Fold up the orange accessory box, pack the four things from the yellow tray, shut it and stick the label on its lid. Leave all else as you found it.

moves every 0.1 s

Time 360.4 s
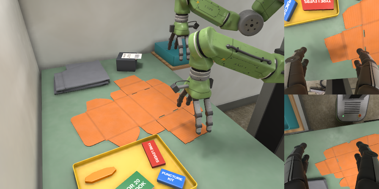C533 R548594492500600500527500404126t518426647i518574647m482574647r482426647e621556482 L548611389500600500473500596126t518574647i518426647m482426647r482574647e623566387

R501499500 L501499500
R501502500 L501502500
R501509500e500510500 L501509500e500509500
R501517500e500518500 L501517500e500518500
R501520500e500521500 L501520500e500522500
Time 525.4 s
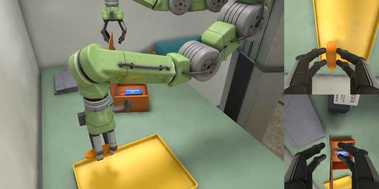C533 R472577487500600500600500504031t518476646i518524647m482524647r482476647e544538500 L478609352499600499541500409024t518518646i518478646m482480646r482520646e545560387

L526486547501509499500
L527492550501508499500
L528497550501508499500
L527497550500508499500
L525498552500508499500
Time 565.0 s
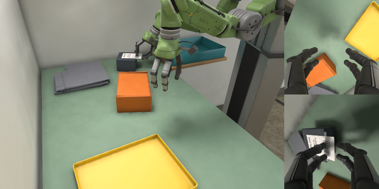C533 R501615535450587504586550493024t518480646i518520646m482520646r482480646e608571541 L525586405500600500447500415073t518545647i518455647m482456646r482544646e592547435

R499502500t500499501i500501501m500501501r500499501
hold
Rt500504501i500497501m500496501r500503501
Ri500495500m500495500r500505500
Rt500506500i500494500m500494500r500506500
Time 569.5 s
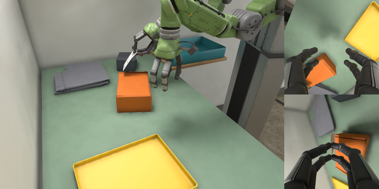C533 R497586474430571498571570502000t518494645i518505643m482505644r482493644e590568528 L525586404500600500447500415073t518545647i518455647m482456646r482544646e592547435

R502498449500497506500
R503498453500497506500
R503498460499497505500
R502500477499498503500
R501499493
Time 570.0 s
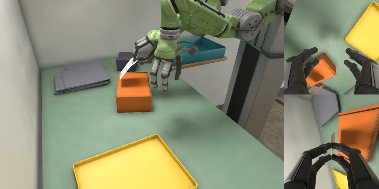C533 R498586451424564495564576504000t518494645i518505643m482505644r482493644e586566517 L525586404500600500447500415073t518545647i518455647m482456646r482544646e592547435

hold
hold
hold
hold
hold
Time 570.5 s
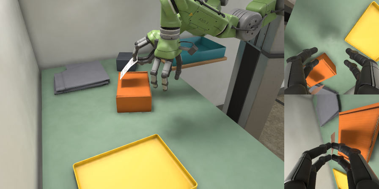C533 R498586451424564495564576504000t518494645i518505643m482505644r482493644e586567517 L525586404500600500447500415073t518545647i518455647m482456646r482544646e592547435

R501499502
R501499502
Rt500511494i500491497m500491496
hold
hold
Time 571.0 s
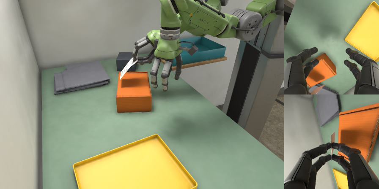C533 R498586452424564495564576504000t518494644i518506644m482505644r482493644e586567517 L525586404500600500447500415073t518545647i518455647m482456646r482544646e592547435

R500509502500500498500
R500518502500501497500
R500521502
R502518501500500499500
R506517502
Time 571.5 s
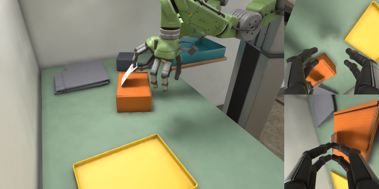C533 R497594452426567496567574504000t518494644i518506644m482505644r482493644e586568518 L525586404500600500447500415073t518545647i518455647m482456646r482544646e592547435

R509516502
R512517502
R513516502
R512516502500500498500
R509516501500500496500
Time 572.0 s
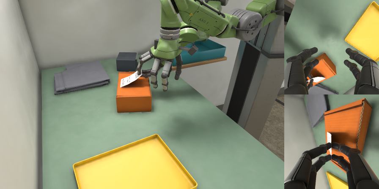C533 R503603453426568496568574504000t518494644i518506644m482505644r482493644e589570521 L525586404500600500447500415073t518545647i518455647m482456646r482544646e592547435

R506515501500500495500
R504513501500500494500t500508496i500492497m500493497r500508496
R502509501500500490500t500503499i500497499m500498499r500503499
R500505501501500486500t500499500i500501500m500501500r500499500
R499502501501500483500t500499500m500501500r500499500
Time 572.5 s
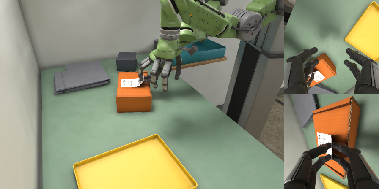C533 R505609453436576496576565504000t518493645i518506644m482506644r482492644e586569519 L525586404500600500447500415073t518545647i518455647m482456646r482544646e592547435

R498501500501500481500t500498500i500502500m500502500r500498500
R499502500501500480500t500498500i500503500m500502500r500498500
R499502501501500481500t500494500i500507500m500507500r500494500
R497503501501500481500t500490501i500514502m500511501r500490501
R495502501501500480500t500490501i500515502m500511501
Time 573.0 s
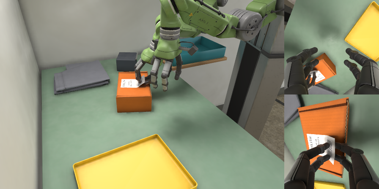C533 R504611452464593498593536506007t518488645i518511644m482511644r482488645e575562511 L525586404500600500447500415073t518545647i518455647m482456646r482544646e592547435

R494502501500500480500i500513502m500508502r500494502
R495502501500501481500i500510501r500497501
R495502501501500481500t500498501i500506501r500498501
R495502501501500482500i500503501
R496502501501500484500i500499501
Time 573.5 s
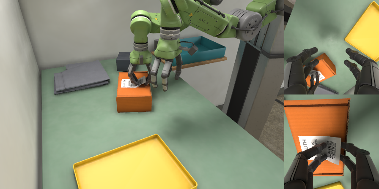C533 R502612452502600500600498506031t518480646i518528647m482522647r482480646e559551503 L525586404500600500447500415073t518545647i518455647m482456646r482544646e592547435

R498504501501500487500t500495501i500497500m500502500r500495501
R500505502500500492500
R503505502t500492501m500503500r500493501
R505505502t500489502i500501500m500505500r500489501
R506505502i500500499
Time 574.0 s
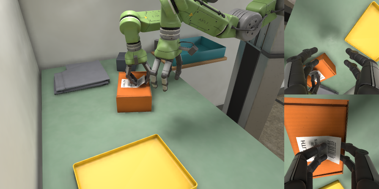C533 R501612452514599500599486505030t518480645i518525647m482522646r482479645e552545501 L525586404500600500447500415073t518545647i518455647m482456646r482544646e592547435

R507505502t500485502i500504500m500510500r500485501
R506505502t500487502i500502500m500504500r500488502
R505505502t500484502i500506500m500505500r500485501
R504506502t500485502i500504500m500502500
R504506502t500483501i500506500m500505500r500485501
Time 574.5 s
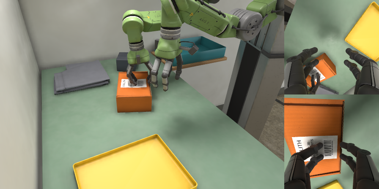C533 R504612452514599500599486505044t519470646i518530647m482531647r482468646e554547501 L525586405500600500447500415073t518545647i518455647m482456646r482544646e592547435

R504506502t500484501m500503500
R503506502t500482501i500505500m500505500r500485501
R502506502
Rt499487501r500488501
R501507503t499493501i500499500m500499500r500495501
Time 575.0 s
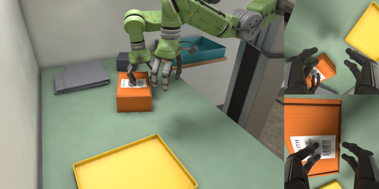C533 R505611452513599500599487505060t519459646i518536647m482536647r482460646e555547502 L525586404500600500447500415073t518545647i518455647m482456646r482544646e592547435

Rt500506500i500490498m500490498r500510499
Rt500513498i500482496m500482496r500520497
R502506503501500499500t500515498i500481495m500481495r500522496
R506498503500500502500t500508500i500494499m500494499r500509499
R507489502500500506500t500494502i500512503m500512503r500490502
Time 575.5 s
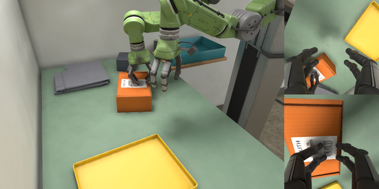C533 R504612452513599501599487505030t518472644i518518643m482518643r482478643e556549502 L525586404500600500447500415073t518545647i518455647m482456646r482544646e592547435

R497487501499500508500t500486502i500523504m500523504r500479503
R486492500499500508500t500488501i500520502m500520502r500482502
R479498500500500507500m500512501
R478501500500500506500
R484506500500500505500t500499500m500502500
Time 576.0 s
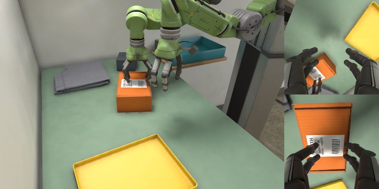C533 R498609452499600500600501506066t518458647i518541646m482541647r482459646e557549502 L525586404500600500447500415073t518545647i518455647m482456646r482544646e592547435

R492509500
R498510501
R501508501
R502507501
R502508501
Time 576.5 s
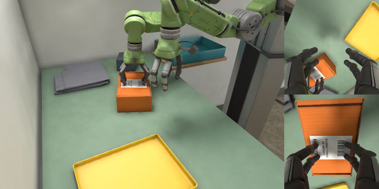C533 R495612452496600500600504506067t518458647i518541646m482542646r482458646e556549502 L525585405500600500447500415073t518545647i518455647m482456646r482544646e592547435

R501508502500500500500i500501501
Rr500499501
Ri500501501m500500501
hold
R503505502
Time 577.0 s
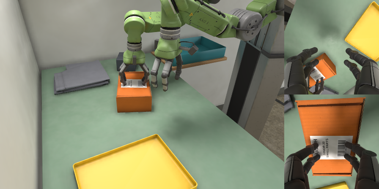C533 R495612452497600499600503506068t518458647i518542646m482543646r482459646e555549502 L525586405500600500447500415073t518545647i518455647m482456646r482544646e592547435

R504491502r500497501
R505475505t500497500i500503501m500502501r500495501
R506464515499504501500t500494500i500506500m500505500r500494500
R511467530499509502500t500495500i500504500
R515472543499513503500r500498499
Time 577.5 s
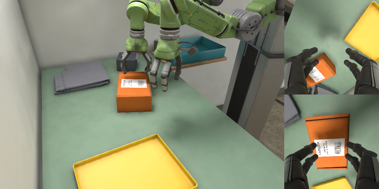C533 R498600460494600499600506498078t518453647i518547647m482546647r482452647e560551507 L525586404500600500447500415073t518545647i518455647m482456646r482544646e592547435

R516476551499516503500
R516478553499517502500
R516479553499516502500
R516479552499516502500
R516480552500516502500
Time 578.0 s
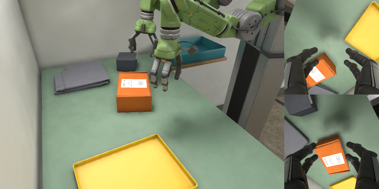C533 R505589487488599498594510469078t518452647i518547647m482547647r482453646e573556523 L525586404500600500447500415073t518545647i518455647m482456646r482544646e592547435

R514481548500515502500
R513483542500513501500
R508490526500508501500
hold
R501500502
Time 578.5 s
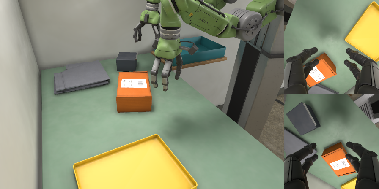C533 R509583500486599499589512455078t518452647i518547647m482547647r482453646e581555531 L525586405500600500447500415073t518545647i518455647m482456646r482544646e592547435

hold
Re501491500
Re502491500
hold
hold
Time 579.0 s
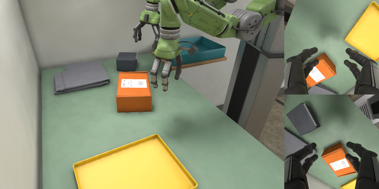C533 R509583501486599499589512455078t518452647i518547647m482547647r482453646e581553531 L525586405500600500447500415073t518545647i518455647m482456646r482544646e592547435

hold
hold
hold
R501499500
hold
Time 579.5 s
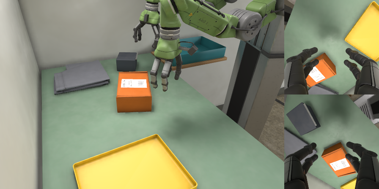C533 R509583500486599499589512455078t518452647i518547647m482547647r482453646e581553531 L525586404500600500447500415073t518545647i518455647m482456646r482544646e592547435

hold
hold
hold
hold
hold
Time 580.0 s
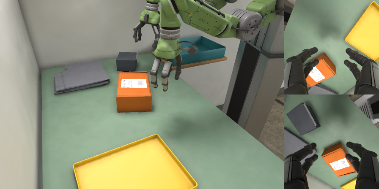C533 R509583500486599499589512455078t518452647i518547647m482547647r482453646e581553531 L525586405500600500447500415073t518545647i518455647m482456646r482544646e592547435

done
